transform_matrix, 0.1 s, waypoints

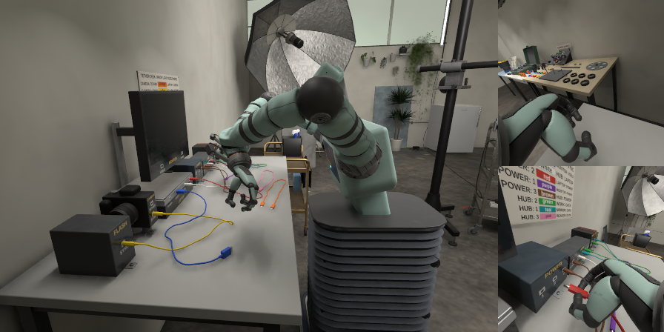R 636 -161 107, 60 3 -80, 6 -100 0, 0, tips 14 29 90, 16 46 91, 6 37 53. L 441 410 142, 28 41 -87, 82 -57 0, 13, tips 14 -22 90, 14 -57 92, 5 -37 62. Base. Camera 346 1001 423, 10 -96 -27, -99 -10 -2
right matrix: 0.802 0.057 0.595 0.636 0.047 -0.998 0.032 -0.161 0.596 0.003 -0.803 0.107; gripper: 0.000; thumb: 0.014 0.029 0.090; index: 0.016 0.046 0.091; middle: 0.006 0.037 0.053
left matrix: 0.494 0.821 0.285 0.441 0.712 -0.570 0.409 0.410 0.498 0.001 -0.867 0.142; gripper: 0.013; thumb: 0.014 -0.022 0.090; index: 0.014 -0.057 0.092; middle: 0.005 -0.037 0.062
base: 0.000 0.000 0.000

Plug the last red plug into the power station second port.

right matrix: 0.796 0.082 0.600 0.643 0.068 -0.997 0.045 -0.180 0.602 0.005 -0.798 0.089; thumb: 0.019 0.052 0.075; index: 0.021 0.025 0.075
left matrix: 0.499 0.817 0.289 0.441 0.710 -0.577 0.404 0.410 0.497 0.003 -0.868 0.142; thumb: 0.014 -0.021 0.090
